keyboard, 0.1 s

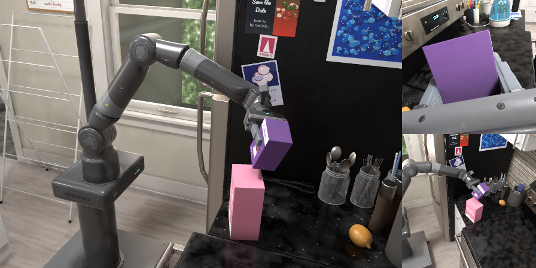R 200 414 805, 6 15 -99, -98 -16 -9, 64. Camera 704, 1 44 90, 100 -3 0

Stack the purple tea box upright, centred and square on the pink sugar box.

> a13 w1 k5 e1 l2 x4
